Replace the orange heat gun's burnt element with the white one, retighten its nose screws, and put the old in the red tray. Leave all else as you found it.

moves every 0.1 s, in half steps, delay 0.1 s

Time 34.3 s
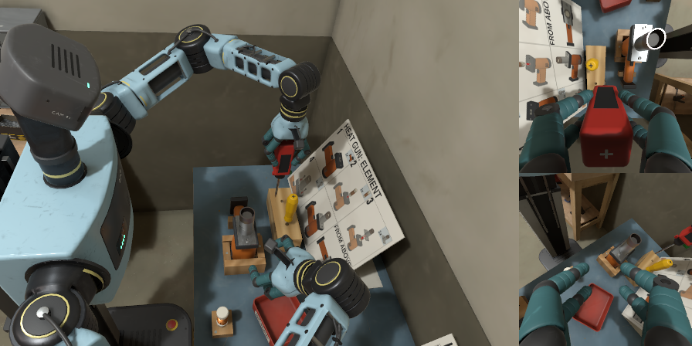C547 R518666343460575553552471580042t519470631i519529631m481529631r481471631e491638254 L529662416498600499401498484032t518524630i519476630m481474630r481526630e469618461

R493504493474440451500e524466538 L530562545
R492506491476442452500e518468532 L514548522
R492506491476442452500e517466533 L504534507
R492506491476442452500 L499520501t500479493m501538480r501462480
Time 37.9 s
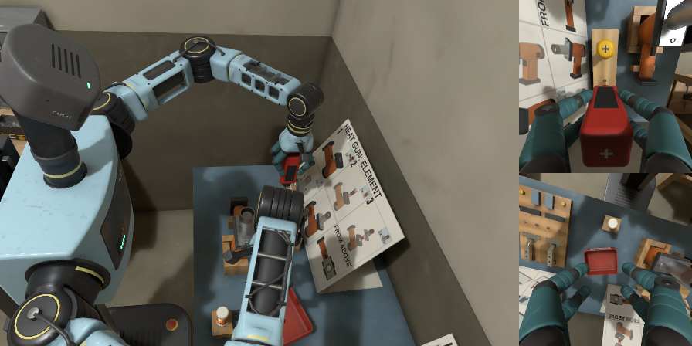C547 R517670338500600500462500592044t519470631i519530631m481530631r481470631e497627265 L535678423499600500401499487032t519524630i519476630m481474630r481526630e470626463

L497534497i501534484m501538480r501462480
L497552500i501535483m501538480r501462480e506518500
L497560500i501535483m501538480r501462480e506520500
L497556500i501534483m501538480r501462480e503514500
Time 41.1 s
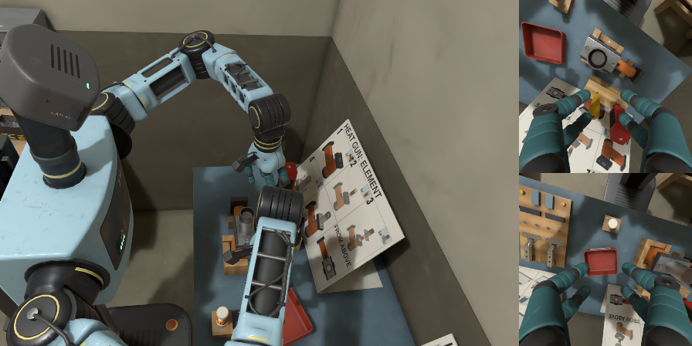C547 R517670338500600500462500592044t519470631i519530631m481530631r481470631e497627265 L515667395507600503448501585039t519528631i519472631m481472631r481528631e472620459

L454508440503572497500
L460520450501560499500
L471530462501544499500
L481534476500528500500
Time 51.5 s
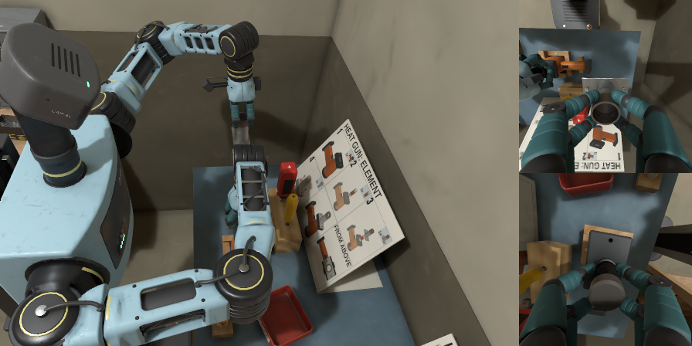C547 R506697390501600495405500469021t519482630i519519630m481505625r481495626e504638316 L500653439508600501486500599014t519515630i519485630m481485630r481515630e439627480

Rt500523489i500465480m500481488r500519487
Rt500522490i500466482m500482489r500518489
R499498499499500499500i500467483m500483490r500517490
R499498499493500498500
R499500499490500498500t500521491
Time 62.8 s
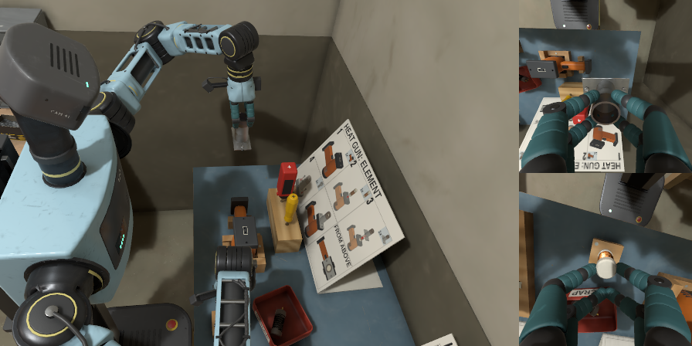C547 R501714338500600500462500592021t518483630i519520631m481506626r481496626e495650262 L500653439508600501486500599014t519515630i519485630m481485630r481515630e439627480

Rt500519492i500468484m500483490r500516491
Ri500469485m500484491r500515491
Rt500518493i500470486r500515492
Rm500485492r500514492
hold
R497494497t500518493i500471487m500486493r500513493
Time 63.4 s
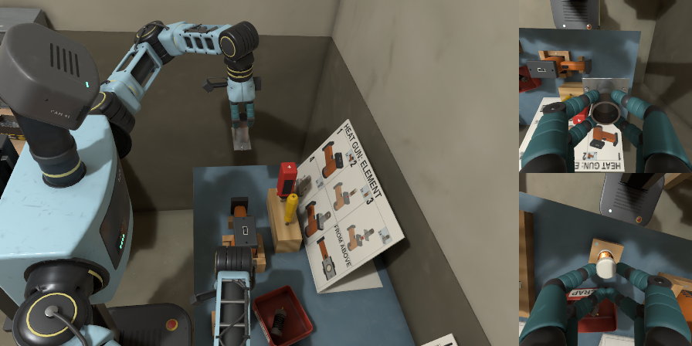C547 R501714338500600500462500592021t518483630i519520631m481506627r481495626e495650262 L500653439508600501486500599014t519515630i519485630m481485630r481515630e439627480

R497482497t500517493i500472487
R499464499i500472488m500487493
R497446500t500517494
R502426509i500473488r500512494
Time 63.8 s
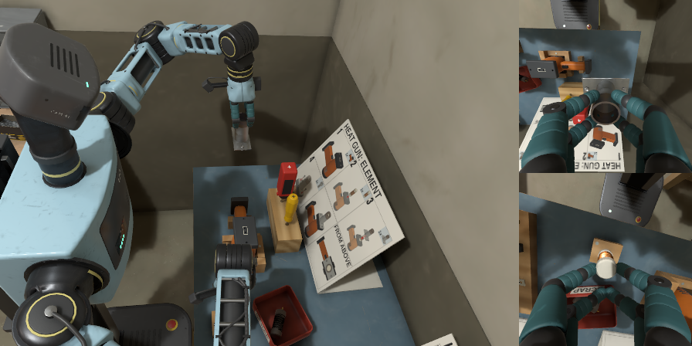C547 R501711338500600500462500592021t518483630i519520631m481506627r481495626e495649261 L500653439508600501486500599014t519515630i519485630m481485630r481515630e439627480

R511408525e520458528
R526398549e533454554
R541398579500498500500t501516494i500474489m500489494r500511494e542454583
R550402603t501515495i500475490r500510495e544456606 Le501498499
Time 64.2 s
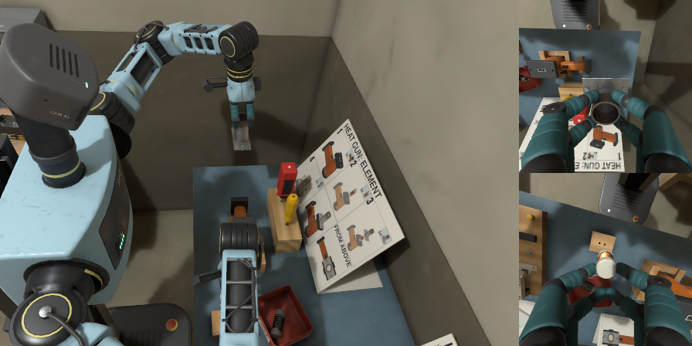C547 R504694344500600500462500592021t518483631i519520631m481506627r481495627e500642268 L500653439508600501486500599014t519515630i519485630m481485630r481515630e439627480

R553406616i500476490m500490495e540458620
R546418626r500509495e532458628
R533434635t500514495m500491496r500509496
R514454638i500477491m500492496r500508496
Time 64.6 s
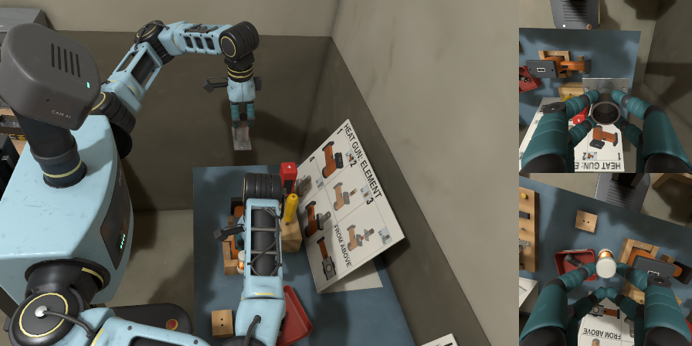C547 R512681364499600499461500592022t519482631i519520631m481506627r481495627e506635288 L500653439508600501486500599014t519515630i519485630m481485630r481515630e439627480

R499474633t499513495i500478491r500507496
R488494613i500479492m500493497r500507497
R487510584t500512496
R490520552r500506497
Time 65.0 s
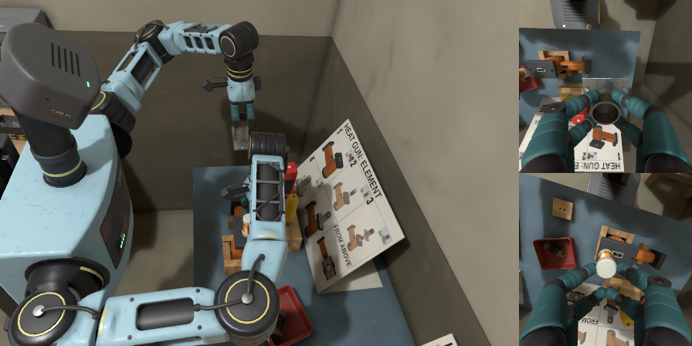C547 R512678382499600499461501592022t518482631i519520631m481507627r481495627e506633304 L500653439508600501486500599014t519515630i519485630m481485630r481515630e439627480

R496522525
R497520508
R499514501
Ri500480493m500494497
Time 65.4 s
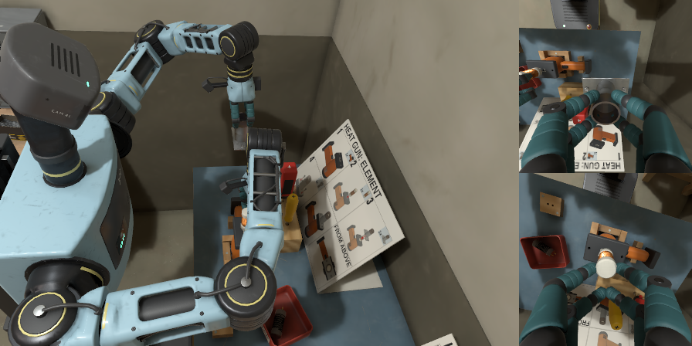C547 R512681387500600500461500592022t519482631i519520631m481507628r481495627e505634311 L500653439508600501486500599014t519515630i519485630m481485630r481515630e439627480

R499504499
R497502497r500505498
Rt500511496
R497500497i500481493
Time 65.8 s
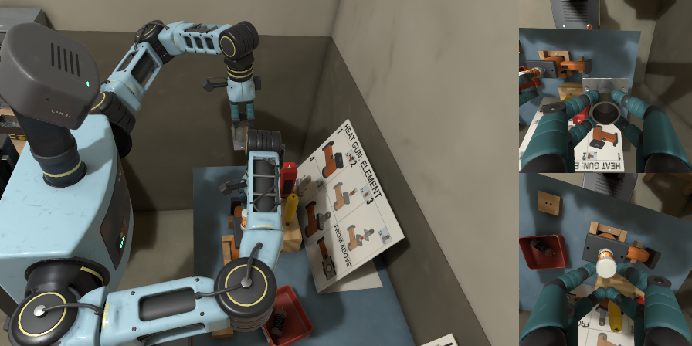C547 R512682387500600500461500592022t519482631i519520631m481507628r481495627e505635311 L500653439508600501486500599014t519515630i519485630m481485630r481515630e439627480

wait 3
R497500494501502501500
R497500494504502502500
hold
R499500496
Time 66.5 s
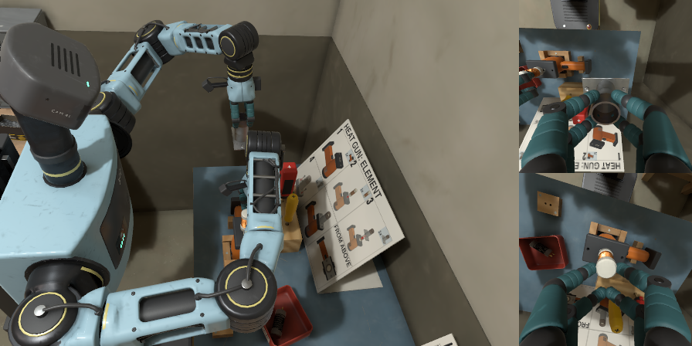C547 R512682387500600501462499592022t519482631i519520631m481507628r481495627e505635310 L500653439508600501486500599014t519515630i519485630m481485630r481515630e439627480

R499504496500500500500
R497506497
R497508497
R497510497
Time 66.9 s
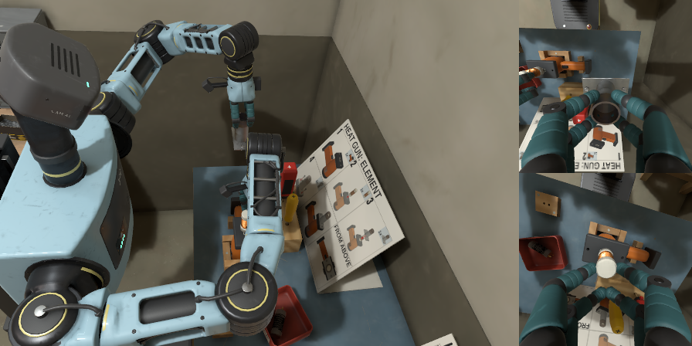C547 R512683387500600502462498592022t519482631i519520631m481507628r481495627e505636310 L500653439508600501486500599014t519515630i519485630m481485630r481515630e439627480

R497510497
R497508497
hold
hold
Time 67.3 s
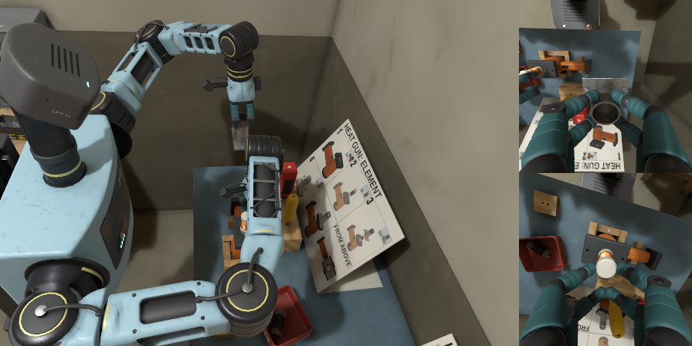C547 R512685387500600501462498592022t519482631i519520631m481507628r481495627e505637310 L500653439508600501486500599014t519515630i519485630m481485630r481515630e439627480

Lt500492497i500516493m500517492
hold
Ri501481492m500495497
Ri501481492
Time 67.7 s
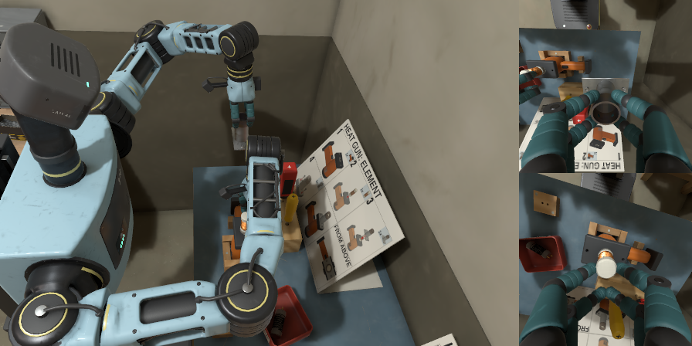C547 R512685387500600501462499592022t519482631i519520631m481507628r481495627e505637310 L500653439508600501486500599014t519515630i519485630m481486630r481515630e439627480

Ri501481492
R499500496i501480493m500494497
Rt500512496i501479492m500493497r500506497
Ri502479492
Ri502479492
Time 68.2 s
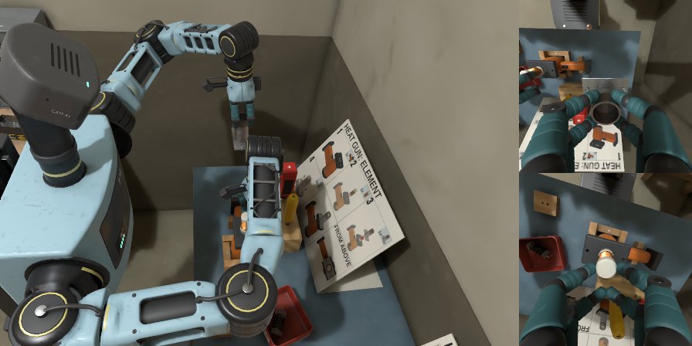C547 R512685386500600501462498592022t519482631i519520631m481507627r481495627e505637309 L500653439508600501486500599014t519515630i519485630m481486630r481515630e439627480

Ri502479492
Ri502480492
Ri502480492
R497500497i502480492
R497506497i502480492
R497510497i502480492
R497512497i502480492
R497514497i502480493
Ri502479493
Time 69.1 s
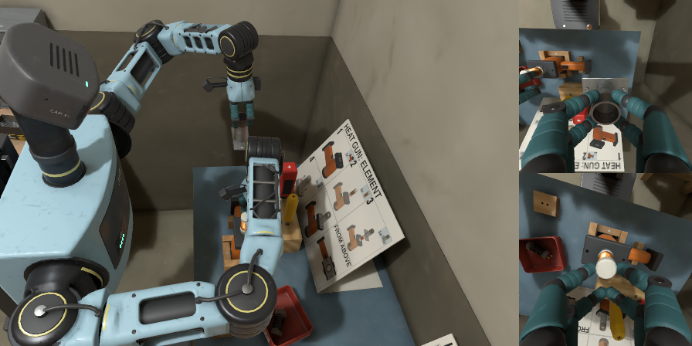C547 R511685386499600501462498592022t519482631i519520631m481507627r481495627e505637309 L500653439509600501486500599014t519515630i519485630m481486630r481515630e439627480

R500514497i502479492m500492496r500507496
R500514497t500513496i502478492
Ri502478491
R497514497i502478491r500507496
Ri502478491r500508496
Rt500514495i500478492m500491496
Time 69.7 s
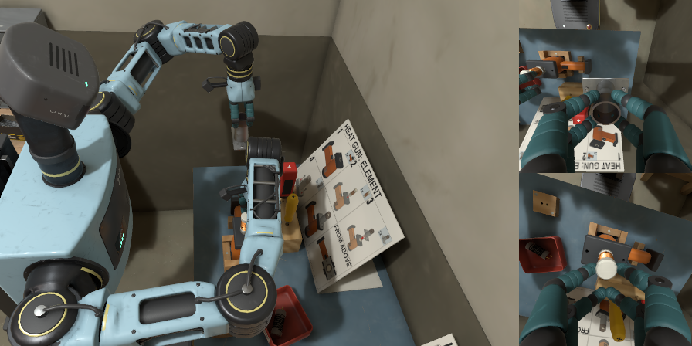C547 R512686386499600501462498592021t519483630i519520630m481507627r481495627e505637309 L500653439508600501486500599014t519515630i519485630m481486630r481515630e439627480

Ri500477492
Ri500477491m500490495r500509495
R497514497t500514495i500476491
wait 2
R497506497
R497498497t500515494i500475490m500489494r500510495
R497494497
R497494497
R497494497
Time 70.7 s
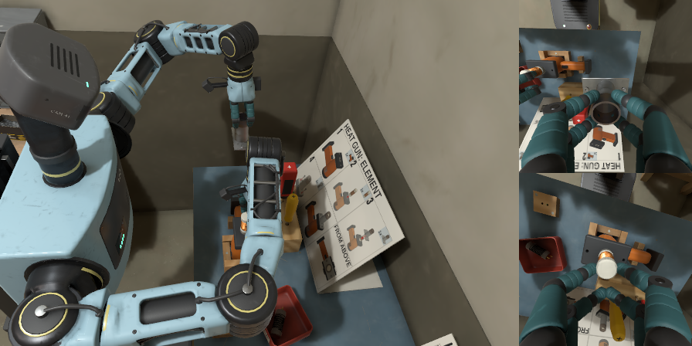C547 R512685386499600501462498592021t519483630i519521631m481506627r481495627e505637309 L500653439508600501486500599014t519515630i519485630m481486630r481515630e439627480

hold
hold
R497498497
R497500497t500511496i500481493m500492496r500507496
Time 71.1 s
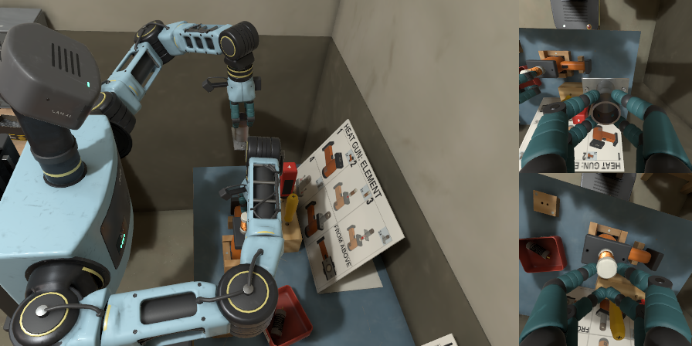C547 R512685386500600502462498592022t519483630i519521631m481507627r481495627e505637309 L500653439508600501486500599014t519515630i519485630m481486630r481515630e439627480

Rt500504499i500493498m500497499r500503499
Rt500499500i500501500m500501500r500499500
Rt500497500i500503500m500503500r500497500
Rt500495500i500505500m500505500r500495500
Rt500491500i500508500m500513502r500486502
Rt500494500i500505500m500514503r500484503
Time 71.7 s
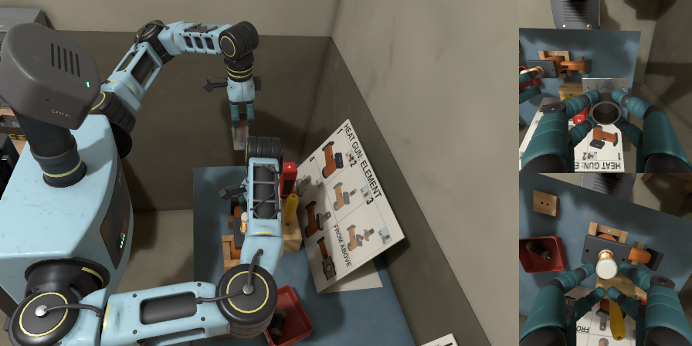C547 R512685386500600501462499592033t519477631i519526631m481512628r481489627e505637309 L500653439508600501486500599014t519515630i519485630m481486630r481515630e439627480

R500500497i500501500m500513503r500486503
R500496497t500496500i500502500m500512502r500487502 L497498494
R499474496m500509501 L500500479
R499448490r500494501 L502502458
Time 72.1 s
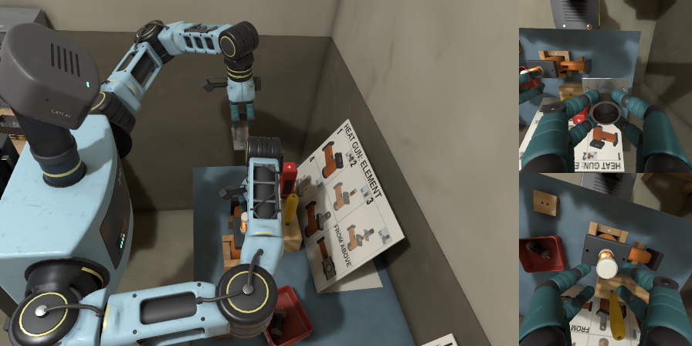C547 R512684386500600501462499592042t519471631i519529631m481527631r481473630e505637309 L500653438508600501486500599014t519515630i519485630m481486630r481515630e439627480

R500432465 L507504427
R505434431 L511506401t499491497i501517493r501483493
R512448387r500499500 L513506380
R516466354499500499500e500488371 L515506373
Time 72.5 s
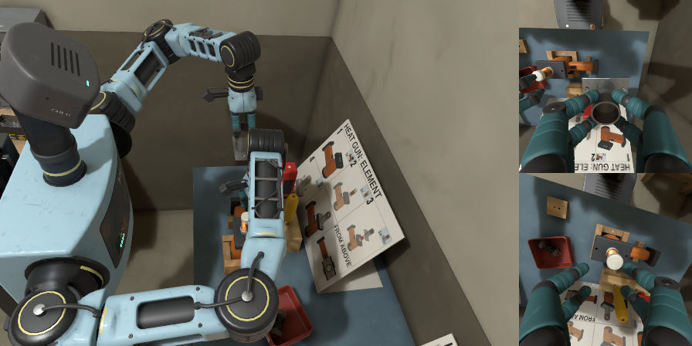C547 R512675381500600502462498592043t519470631i519530631m481530631r481471631e506634306 L502654428508600502486500599014t519515630i519485630m481486630r481515630e445625478

R519478332497500500500 L515508371
R516484329 L514508372499502501500
R514486345 L512508373i501515493m501516493r501483493
R510488367497500500500 L511510375e580472425
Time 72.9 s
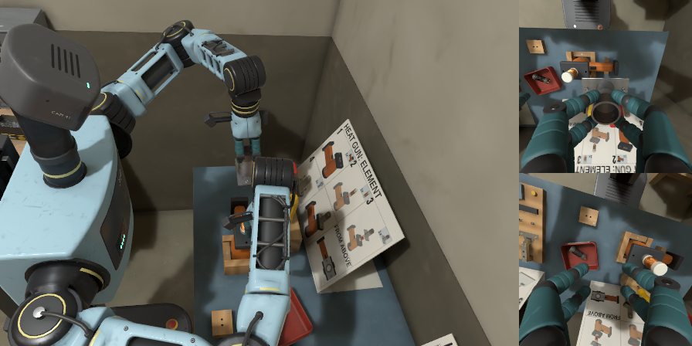C547 R516671355501600502462499592043t519470631i519530631m481530631r481470631e505633283 L505655407508600502486499599014t519515630i519485630m481486630r481515630e459620470

R508492401 L511516380
R505494431 L510526391499502499500
R502498460 L507536421
L504542453
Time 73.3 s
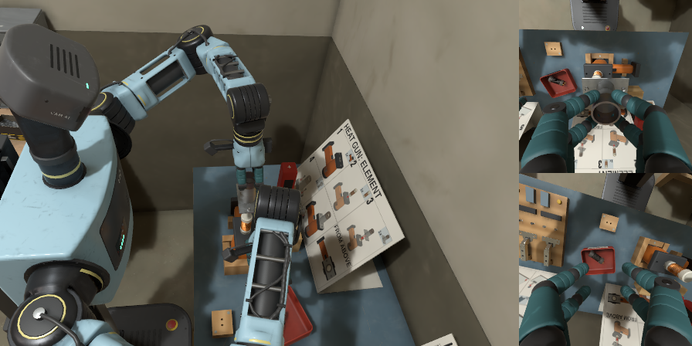C547 R517670339501600501462499592043t519470631i519530631m481530631r481470631e499634266 L507659387508600502487499599014t519515630i519485630m481486630r481515630e473616456

R499500496497500500500 L501538480
L497528494t499491497i501515494m501515494r501484493
R496498501 L499518499
L497512500
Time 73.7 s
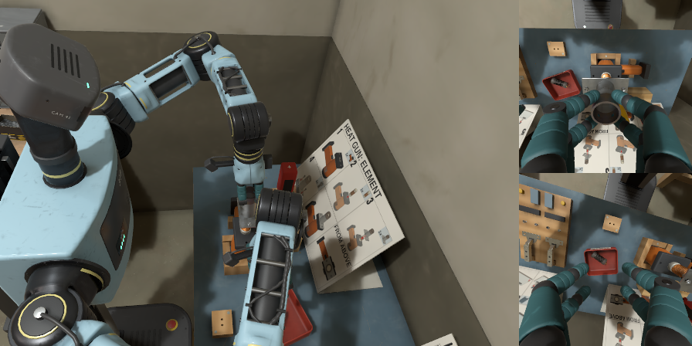C547 R517670338501600500462500592043t519470631i519530631m481530631r481470631e499634266 L507664385508600501487500599014t519515630i519485630m481486630r481515630e475618454

hold
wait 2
L497500500
hold
hold
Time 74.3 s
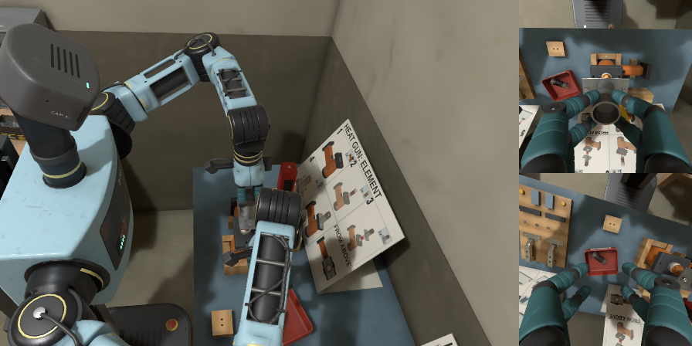C547 R517670338501600500462500592043t519470631i519530631m481530631r481470631e499634266 L507665384508600501487500599014t519515630i519485630m481486630r481515630e475619455

hold
hold
R499498501 L497498503
hold
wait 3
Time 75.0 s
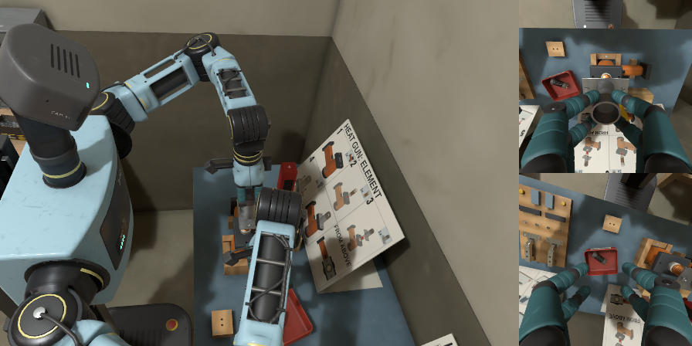C547 R517670338501600500462500592043t519470631i519530631m481530631r481470631e499634266 L507665385508600501487500599014t519515630i519485630m481486630r481515630e475619455

L497508503500498500500
L497518506501496501500
L497536506
R499500501 L497550503e503514503
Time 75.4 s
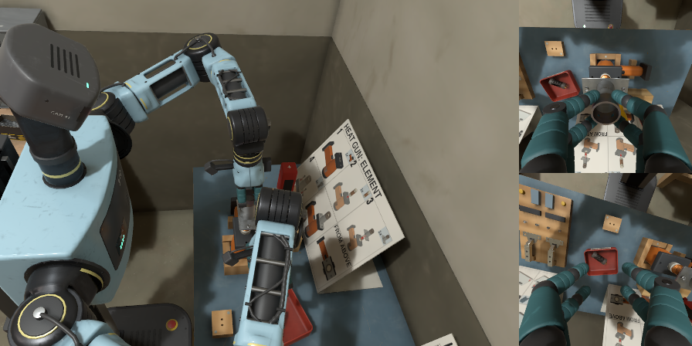C547 R517670338501600500462500592043t519470631i519530631m481530631r481470631e499634266 L507667385508600502486499599014t519515630i519485630m481486630r481515630e475619455

L496560501
L497560500
L497552500
L497540500
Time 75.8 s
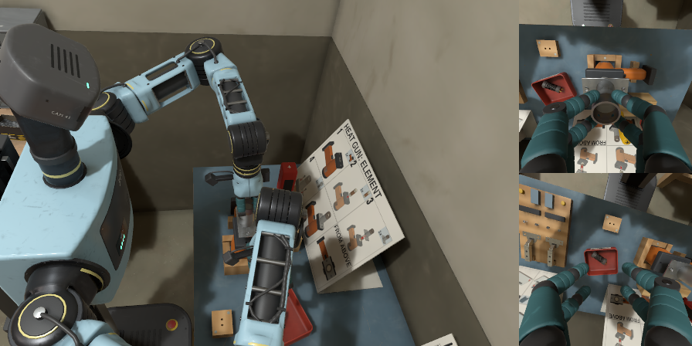C547 R517670338501600500462500592043t519470631i519530631m481530631r481470631e499634266 L507678385507600502485499599014t519515630i519485630m481485630r481515630e476623456

L497526500
L497516500
L497510500
hold
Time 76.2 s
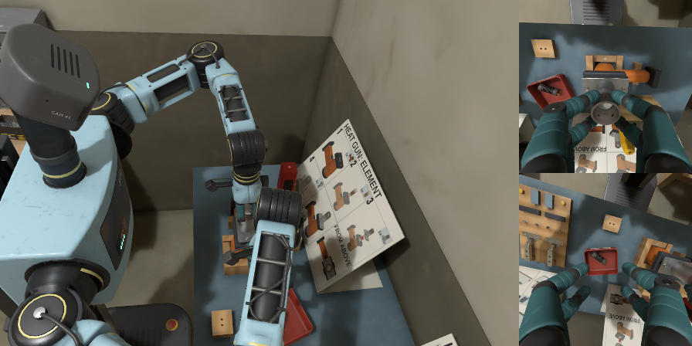C547 R517670338501600500462500592043t519470631i519530631m481530631r481470631e499634266 L507681385507600502485499599014t519515630i519485630m481485630r481515630e476625456

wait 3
L496500498
L497502497499502501500
hold
L497502500
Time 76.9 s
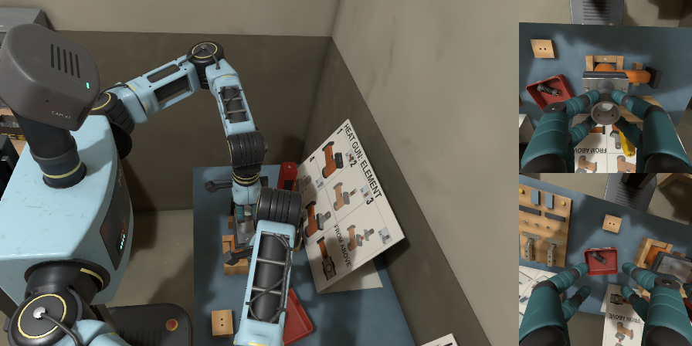C547 R517670338501600500462500592043t519470631i519530631m481530631r481470631e499634266 L507682385507600502486499599014t519515630i519485630m481485630r481515630e476625456

hold
L496500504
L496500501
L494500500
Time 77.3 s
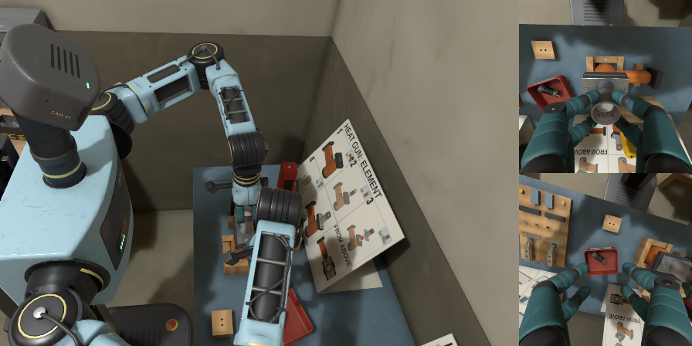C547 R517670338501600500462500592043t519470631i519530631m481530631r481470631e499634266 L507682385507600501486500599014t519515630i519485630m481485630r481515630e476625456

L494500497
L496500496
L499500496
L502498496
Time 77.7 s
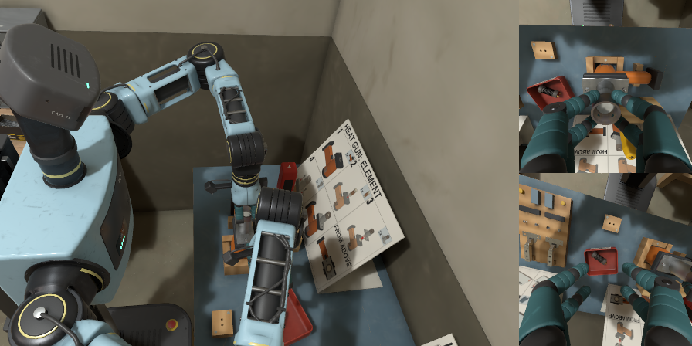C547 R517670338501600500462500592043t519470631i519530631m481530631r481470631e499634266 L506683385507600501486500599014t519515630i519485630m481485630r481515630e476626456

L503498497
L503498500
L501500504
L500500506
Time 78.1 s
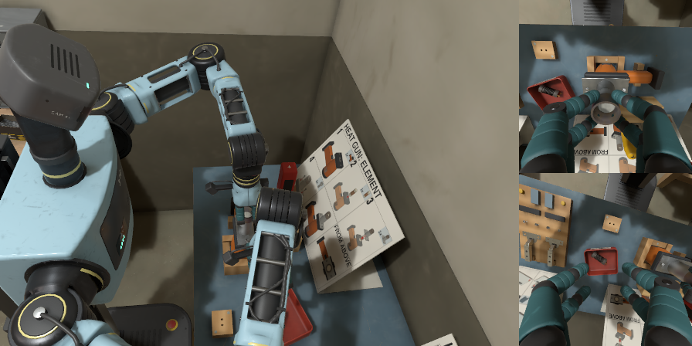C547 R517670338501600500462500592043t519470631i519530631m481530631r481470631e499634266 L507683385507600501486500599014t519515630i519485630m481485630r481515630e477626455

L497500506
L493498504
Li500514494m500514494
L492498500
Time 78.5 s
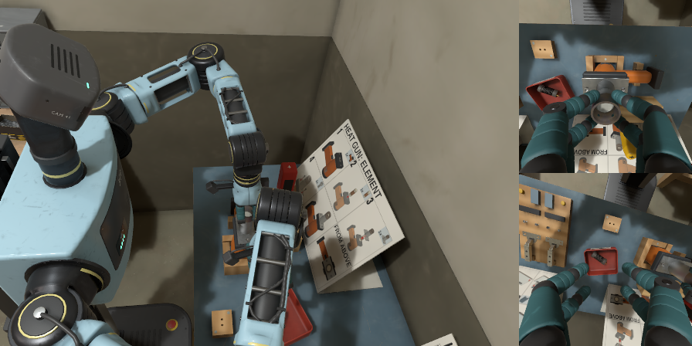C547 R517670338501600500462500592043t519470631i519530631m481530631r481470631e499634266 L507683386507600501486500599014t519515630i519485630m481485630r481515630e476626456

L494500497
L496500496
L499500496
L499500499
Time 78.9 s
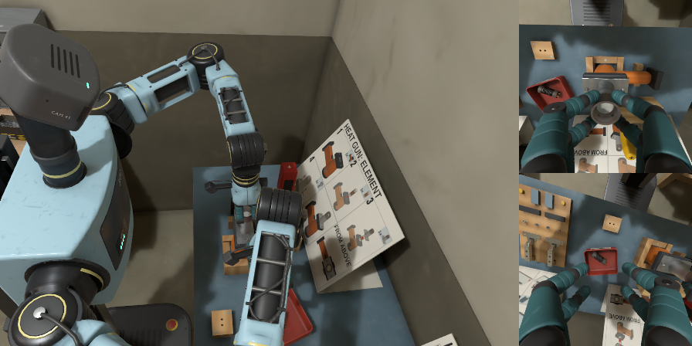C547 R517670338501600500462500592043t519470631i519530631m481530631r481470631e499634266 L507683385507600501486500599014t519515630i519485630m481485630r481515630e476626456

L500502500
hold
L499502501
hold
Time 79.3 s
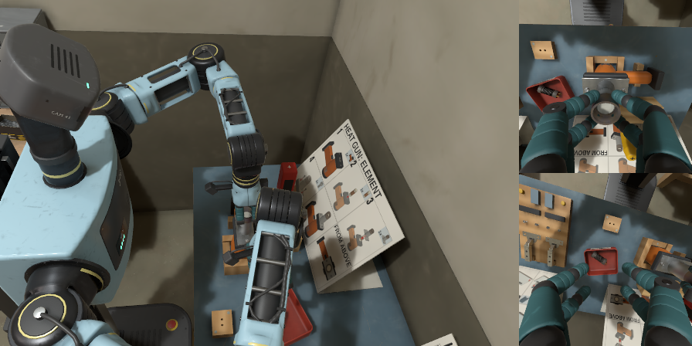C547 R517670338501600500462500592043t519470631i519530631m481530631r481470631e499634266 L507683385507600501486500599014t519515630i519485630m481485630r481515630e476626456

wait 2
L497502500
L499504499501500499500
hold
L497504500t500494498i500511496m500511496r500488495
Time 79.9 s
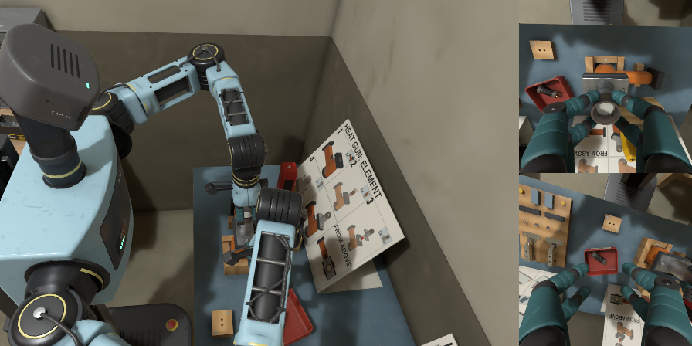C547 R517670338501600500462500592043t519470631i519530631m481530631r481470631e499634266 L507684385507600501486500599014t519515630i519485630m481485630r481515630e476626456

L497502500t500498500i500504499m500504499r500496499
Lt500501500i500499500m500499500r500501500
Lt500503500i500497500m500497500r500503500
Lt500505500i500495500m500495500r500504500
